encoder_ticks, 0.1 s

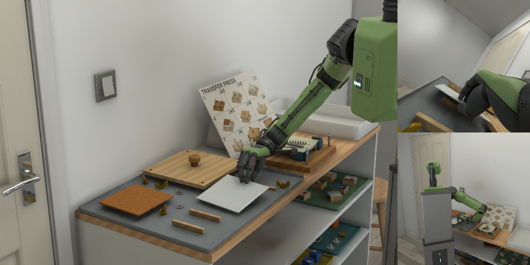R joints -44 56 96 40 38, 319 -313 44, 52 41 -75, 61 44 66, 7, tips 16 36 123, 23 57 125, 6 59 125, -10 42 59. Torso joints 784. Base. Camera 941 1279 766, -27 -91 -31, -96 29 -2
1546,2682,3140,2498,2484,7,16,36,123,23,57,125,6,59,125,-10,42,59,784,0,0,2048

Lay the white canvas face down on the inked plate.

1547,2699,3132,2536,2496,0,16,49,119,22,51,123,5,51,122,-10,42,58,784,0,0,2048
